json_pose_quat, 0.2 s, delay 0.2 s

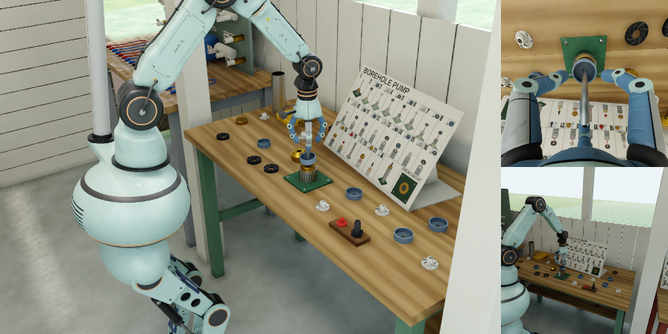R 456 -118 146, 1 0 -100, 54 84 0, 58, tips 0 -36 147, 32 18 147, -32 18 146. Base. Camera -421 -1302 880, 43 76 -49, 86 -52 -6
{"arm": {"position": [0.456, -0.118, 0.146], "rotation": [0.003, 0.283, 0.959, 0.001], "gripper": 0.058, "thumb": [0.000, -0.036, 0.147], "index": [0.032, 0.018, 0.147], "middle": [-0.032, 0.018, 0.146]}, "base": [0.000, 0.000, 0.000]}

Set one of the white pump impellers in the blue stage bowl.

{"arm": {"position": [0.449, -0.137, 0.223], "rotation": [0.002, 0.283, 0.959, 0.001], "gripper": 0.063, "thumb": [0.000, -0.039, 0.147], "index": [0.035, 0.020, 0.147], "middle": [-0.035, 0.020, 0.146]}}
